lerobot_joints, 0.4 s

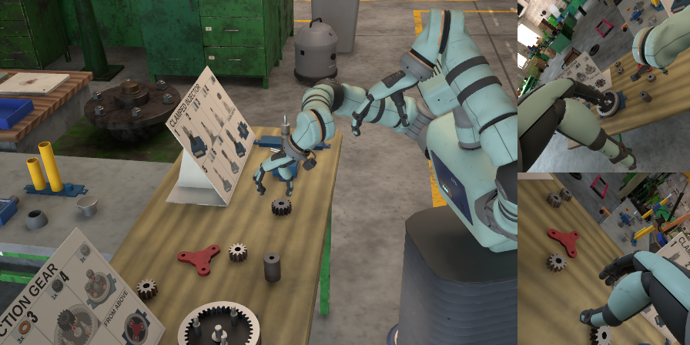R joints 128 34 -73 78 119 -130 138, 608 3 158, -1 -1 -100, 91 -40 -1, 51, tips 12 7 104, 18 71 105, 3 71 105. L joints 161 73 -74 94 163 -142 114, 424 173 393, 0 0 -100, -100 0 0, 81, tips 13 10 103, 18 -89 104, 3 -90 105. Torso joints 103. Base. Camera 780 1052 880, -11 -84 -53, -99 16 -5
{"right_j1.pos": 127.9, "right_j2.pos": 33.7, "right_j3.pos": -73.0, "right_j4.pos": 78.1, "right_j5.pos": 119.5, "right_j6.pos": -129.7, "right_j7.pos": 137.7, "right_grip.pos": 63, "right_thumb_x.pos": 12.5, "right_thumb_y.pos": 7.5, "right_thumb_z.pos": 104.3, "right_index_x.pos": 17.9, "right_index_y.pos": 70.6, "right_index_z.pos": 105.2, "right_middle_x.pos": 3.1, "right_middle_y.pos": 70.9, "right_middle_z.pos": 105.3, "left_j1.pos": 160.8, "left_j2.pos": 73.2, "left_j3.pos": -74.0, "left_j4.pos": 94.2, "left_j5.pos": 163.2, "left_j6.pos": -141.9, "left_j7.pos": 114.4, "left_grip.pos": 100, "left_thumb_x.pos": 12.7, "left_thumb_y.pos": 10.3, "left_thumb_z.pos": 103.3, "left_index_x.pos": 17.8, "left_index_y.pos": -89.0, "left_index_z.pos": 104.3, "left_middle_x.pos": 3.4, "left_middle_y.pos": -89.5, "left_middle_z.pos": 105.2, "t1.pos": 103.1, "forward.pos": 0.0, "left.pos": 0.0, "turn_left.pos": 0.0}

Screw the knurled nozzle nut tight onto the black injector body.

{"right_j1.pos": 125.2, "right_j2.pos": 15.7, "right_j3.pos": -69.3, "right_j4.pos": 56.9, "right_j5.pos": 104.0, "right_j6.pos": -120.6, "right_j7.pos": 123.4, "right_grip.pos": 63, "right_thumb_x.pos": 12.5, "right_thumb_y.pos": 7.4, "right_thumb_z.pos": 104.2, "right_index_x.pos": 17.9, "right_index_y.pos": 71.2, "right_index_z.pos": 105.2, "right_middle_x.pos": 3.2, "right_middle_y.pos": 71.1, "right_middle_z.pos": 105.3, "left_j1.pos": 160.3, "left_j2.pos": 73.3, "left_j3.pos": -73.7, "left_j4.pos": 94.6, "left_j5.pos": 162.9, "left_j6.pos": -141.5, "left_j7.pos": 114.3, "left_grip.pos": 100, "left_thumb_x.pos": 12.7, "left_thumb_y.pos": 10.3, "left_thumb_z.pos": 103.3, "left_index_x.pos": 17.8, "left_index_y.pos": -89.0, "left_index_z.pos": 104.3, "left_middle_x.pos": 3.4, "left_middle_y.pos": -89.5, "left_middle_z.pos": 105.3, "t1.pos": 104.5, "forward.pos": 0.2, "left.pos": 0.1, "turn_left.pos": 0.0}
